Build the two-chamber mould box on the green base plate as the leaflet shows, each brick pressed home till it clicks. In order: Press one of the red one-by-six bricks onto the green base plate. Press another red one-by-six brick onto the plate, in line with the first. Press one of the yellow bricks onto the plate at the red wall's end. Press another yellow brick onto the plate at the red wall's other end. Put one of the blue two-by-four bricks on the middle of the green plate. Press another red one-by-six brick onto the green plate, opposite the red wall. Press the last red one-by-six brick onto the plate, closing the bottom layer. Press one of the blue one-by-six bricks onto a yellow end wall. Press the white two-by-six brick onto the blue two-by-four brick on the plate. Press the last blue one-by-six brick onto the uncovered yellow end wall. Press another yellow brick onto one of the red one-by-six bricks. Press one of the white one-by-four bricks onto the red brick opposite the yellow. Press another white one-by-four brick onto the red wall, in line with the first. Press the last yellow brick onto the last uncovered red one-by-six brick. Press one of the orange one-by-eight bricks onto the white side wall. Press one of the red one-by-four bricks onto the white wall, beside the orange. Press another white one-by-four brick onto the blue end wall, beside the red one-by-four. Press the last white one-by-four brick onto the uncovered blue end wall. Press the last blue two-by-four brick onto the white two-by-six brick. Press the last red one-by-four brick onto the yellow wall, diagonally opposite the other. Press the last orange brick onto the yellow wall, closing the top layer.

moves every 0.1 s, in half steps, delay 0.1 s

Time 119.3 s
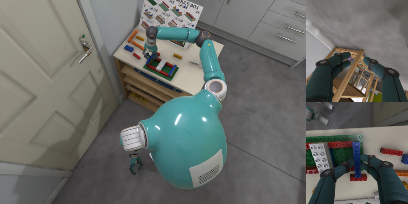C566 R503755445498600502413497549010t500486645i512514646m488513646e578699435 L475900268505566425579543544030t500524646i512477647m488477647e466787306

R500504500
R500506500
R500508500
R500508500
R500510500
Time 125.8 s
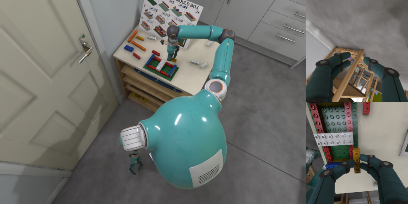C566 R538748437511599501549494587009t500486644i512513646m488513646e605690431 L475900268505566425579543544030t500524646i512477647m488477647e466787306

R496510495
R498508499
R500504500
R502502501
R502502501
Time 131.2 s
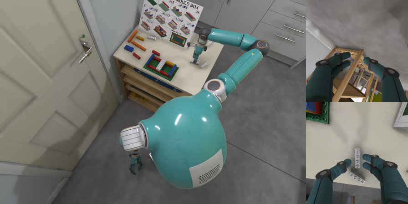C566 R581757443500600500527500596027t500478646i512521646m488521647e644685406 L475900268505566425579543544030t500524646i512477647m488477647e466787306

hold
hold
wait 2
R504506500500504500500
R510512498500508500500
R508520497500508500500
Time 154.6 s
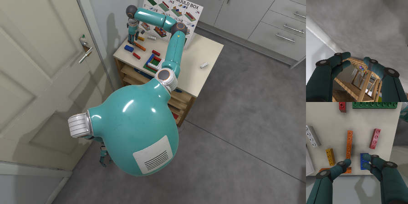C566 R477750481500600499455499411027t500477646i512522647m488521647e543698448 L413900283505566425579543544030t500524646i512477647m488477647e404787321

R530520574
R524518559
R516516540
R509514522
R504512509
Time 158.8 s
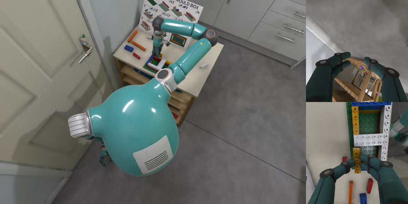C566 R516749449505599491450495414010t500487644i512513646m488514646e580684423 L413900283505566425579543544030t500524646i512477647m488477647e404787321

R500502500
hold
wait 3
R502502496500502500500
R501504494
R501506494
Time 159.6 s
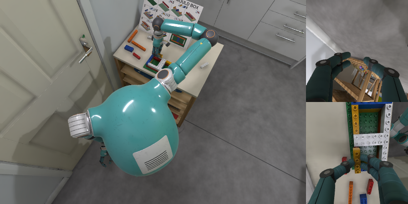C566 R516750449505599491449495414010t500487644i512513646m488514646e580684423 L413900283505566425579543544030t500524646i512477647m488477647e404787321

R501506498
R500510500
R500514500
R497510501
R496504503t500522489
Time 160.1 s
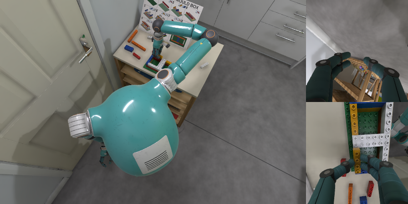C566 R516753448505599491449495414010t500487644i512513646m488514646e580685423 L413900283505566425579543544030t500524646i512477647m488477647e404787321

R496502503501500503500
R500506500502500505500
R503510499506500510500
R504514497507500513500
R503512499
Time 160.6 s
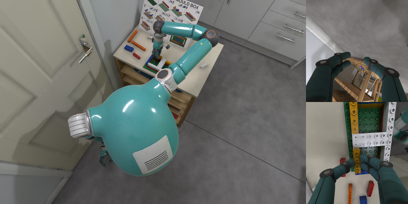C566 R516754448500600494450495414010t500487644i512513646m488513646e583683420 L413900283505566425579543544030t500524646i512477647m488477647e404787321

R502508501
R500508500
R500508500
R500510500
R500516500
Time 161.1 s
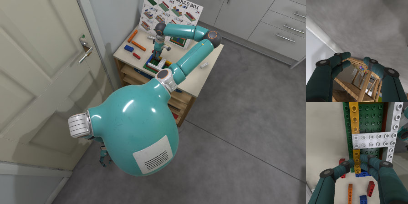C566 R516756448497600495450494414010t500487644i512513646m488513646e583683419 L413900283505566425579543544030t500524646i512477647m488477647e404787321

R500520500500500500500
R500522500
R500524500t500526486i500480491
R500522500t500526485m500480491
R500522500t500526485i500479490m500479491
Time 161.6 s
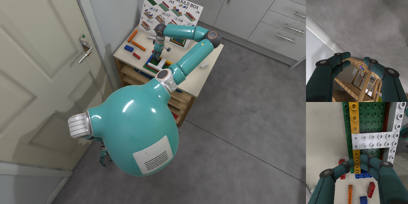C566 R516758448497600496450495414009t500487644i512513645m488513645e583683419 L413900283505567426579543544030t500524646i512477647m488477647e404787321

Rt500527484i500477489m500477490
Rt500528484i500476489
hold
Rt500522489i500482493m500482493
R500512500t500508497i500493498m500494498
R501504498t500499500i500501500m500501500
R500502500t500498500i500502500m500502500
R500500500t500497500i500503500m500503500
R500488500
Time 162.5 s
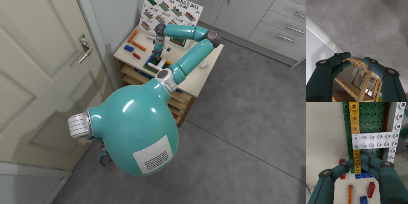C566 R516758448497600495450495414013t500485644i512515646m488515646e583683419 L413900283505566425579543544030t500524646i512477647m488477647e404787321

R497476501500502500500t500497500i500504500m500503500
R490466511500508500500t500487501i500512501m500512501
R481464524500516500500t500478502i500521501m500521501
R468476544500530500500t500472502i500527501m500527501
R458488560500544500500t500473500i500526500m500526500
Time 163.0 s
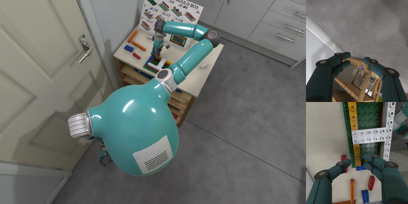C566 R513750452497600496442495419045t500469645i512531647m488530647e580685423 L413900284505566425579543544030t500524646i512477647m488477647e404787321

R453498566498554499500m500518500e452524554
R453500566501558498500i500510499
R455502562501562498500
R456504559500564500500t500499500i500502500
R456504560500562500500
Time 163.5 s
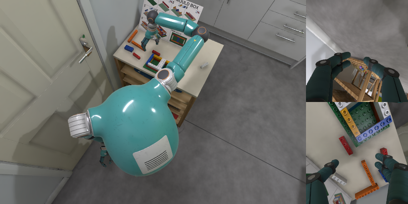C566 R502750468496600497412495454089t500447645i512552646m488552647e570690434 L413900284505566425579543544030t500524646i512477647m488477647e404787321

R456504560501562498500
R456504560501564498500
R456504560500562500500e440510530
R456506560500558500500e436508528
R456508560501552498500e433510526
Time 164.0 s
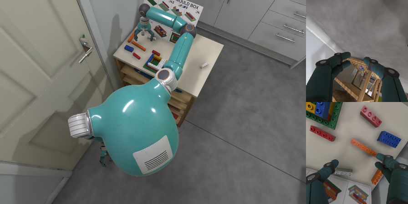C566 R489751486496600500401496516090t500446645i512553647m488552647e550695445 L413900283505566425579543544030t500524646i512477647m488477647e404787321

R461512554501542498500
R466514545502532501500
R478518529502520501500
R489518517500510500500
R496516507500504500500
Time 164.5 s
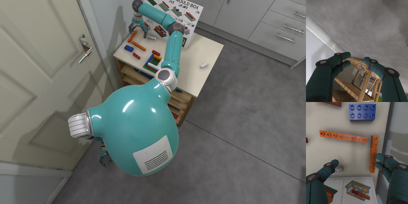C566 R480755498497600501411497546090t500446645i512553647m488552647e538699449 L413900284505566425579543544030t500524646i512477647m488477647e404787321

R499512502
hold
R500502500
hold
hold
hold
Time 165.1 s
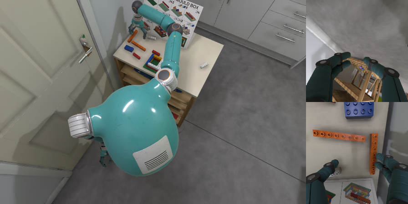C566 R480757499497600501412497547090t500446645i512553647m488552647e538699449 L413900283505566425579543544030t500524646i512477647m488477647e404787321

R494500504t500510500i500492500m500492500
R486500509502500501500t500513500i500488500m500489500
R482500509i500488500m500489500
R482502509t500506500i500488500m500488500
R485504508501500503500t500503500i500490500m500490500
R487506507t500503500i500495500m500495500
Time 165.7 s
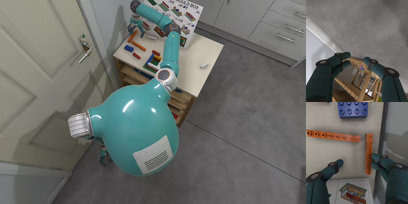C566 R476757501496600502412496547063t500459645i512539647m488539647e533700450 L413900283505566425579543544030t500524646i512477647m488477647e404787321

R491506504501500503500t500504500i500496500m500496500
R492506503t500505500
R494508504502500501500t500505500
R495512504t500507499i500494499m500494499
R495516504t500502500i500499500m500499500
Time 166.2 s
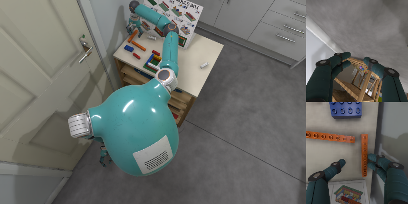C566 R474759502494600503412494546052t500465645i512534647m488534647e532702450 L413900283505566425579543544030t500524646i512477647m488477647e404787321

R494516504
R495516502m500502500
R495516502t500504500i500496500m500495500
R497512501t500511500i500488500m500488500
R499508502t500512500i500488500m500488500
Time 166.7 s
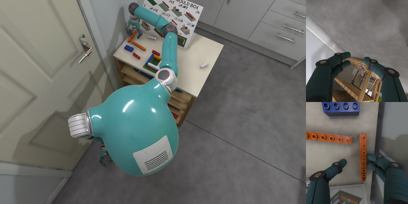C566 R472764503494600503412493546046t500468645i512531647m488530647e530704451 L413900283505566425579543544030t500524646i512477647m488477647e404787321

Rt500511500i500488500m500488500
Rt500511500i500488500m500489500
R497500501t500504499i500496499m500496499
Rt500514495i500489496m500488496
R497500501t500502500i500499500m500499500
